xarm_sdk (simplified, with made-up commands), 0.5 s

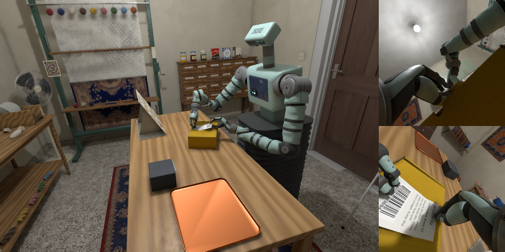R 490 -89 93, 1 1 -100, 70 72 1, 0, tips 11 39 103, 17 37 104, 4 41 104. L 388 -51 109, 90 -38 -21, -20 8 -98, 11, tips 13 -26 104, 18 -49 105, 4 -49 105. Base. Camera 788 1000 576, -22 -90 -39, -96 26 -6
right.set_servo_cartesian([490.5, -89.3, 92.7, 179.6, 0.0, 135.9])
right.set_gripper_position(0)
right.move_thumb(10.7, 38.9, 102.8)
right.move_index(17.1, 37.4, 103.8)
right.move_middle(4.5, 41.0, 104.4)
left.set_servo_cartesian([388.1, -51.2, 109.3, -102.2, -0.2, -113.0])
left.set_gripper_position(111)
left.move_thumb(13.2, -25.9, 104.5)
left.move_index(18.2, -48.8, 105.5)
left.move_middle(3.8, -49.3, 104.6)
base.move(0.0, 0.0, 0.0)

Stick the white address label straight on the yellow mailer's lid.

right.set_servo_cartesian([490.8, -90.1, 89.3, 179.7, 0.0, 135.9])
right.move_thumb(14.6, 54.6, 95.1)
right.move_index(16.7, 29.0, 99.2)
right.move_middle(3.9, 35.6, 102.2)
left.set_servo_cartesian([364.9, -37.0, 115.9, -102.2, -0.1, -113.0])
left.set_gripper_position(40)
left.move_thumb(13.2, -33.2, 103.3)
left.move_index(18.1, -48.3, 105.4)
left.move_middle(3.9, -49.3, 104.5)
base.move(0.1, -0.1, 0.0)
